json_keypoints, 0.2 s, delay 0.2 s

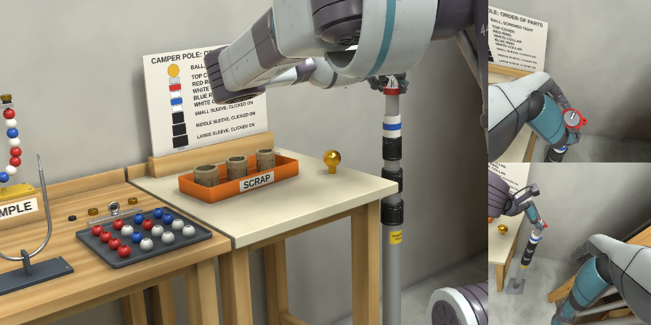R 539 -364 1166, 0 0 -100, 100 0 0, 119, tips 21 -14 152, 30 130 154, 6 130 155. L 790 -172 1050, 43 -56 -71, -78 -62 1, 28, tips 22 -24 153, 22 -90 154, 9 -56 79. Camera -815 522 1367, 95 -15 -29, -18 -98 -7
{"right": {"points": [539.6, -363.7, 1286.0, 469.8, -363.8, 1166.2, 608.8, -363.7, 1165.9], "thumb": [21.3, -13.6, 151.9], "index": [29.9, 129.6, 153.6], "middle": [5.7, 130.3, 154.5]}, "left": {"points": [738.0, -104.7, 1135.0, 771.5, -186.9, 1050.6, 809.0, -157.0, 1050.0], "thumb": [21.8, -24.5, 153.1], "index": [21.9, -90.1, 154.4], "middle": [8.9, -55.6, 78.6]}}

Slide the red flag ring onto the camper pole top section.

{"right": {"points": [540.1, -363.9, 1286.0, 470.3, -364.0, 1166.1, 609.3, -363.8, 1165.8], "thumb": [21.2, -13.5, 151.9], "index": [30.0, 129.5, 153.6]}, "left": {"points": [739.3, -104.4, 1085.2, 778.8, -181.8, 1000.9, 804.2, -161.6, 1000.5], "thumb": [23.2, -40.5, 150.1], "index": [23.9, -74.7, 152.2], "middle": [8.9, -55.7, 78.6]}}
